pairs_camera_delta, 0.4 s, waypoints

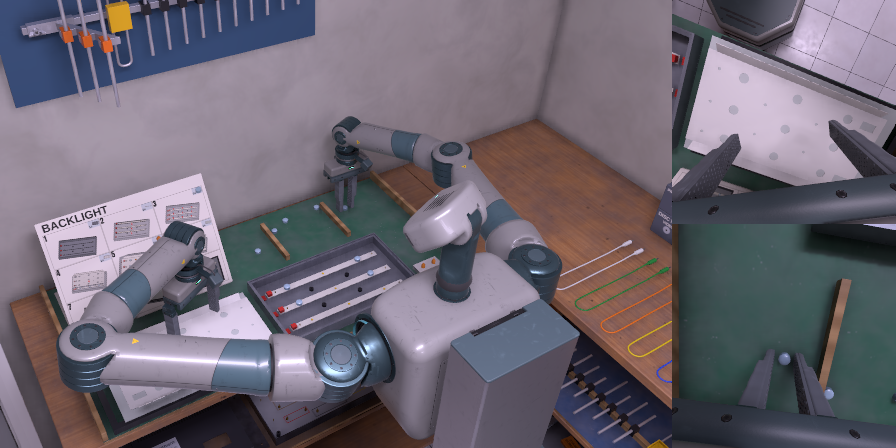R 27 -58 2207, -2 77 64, -85 32 -42, 28. L -321 233 1686, -2 77 64, -48 55 -68, 128. Base. Camera 1393, 2 -77 -64

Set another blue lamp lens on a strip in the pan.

R: position x=-1 y=+1 z=+0 rotation rx=+0.1 ry=+0.0 rz=+0.0 grip=-28 | L: position x=+0 y=+0 z=+0 | base forward=+0 left=+0 turn_left=+0.0
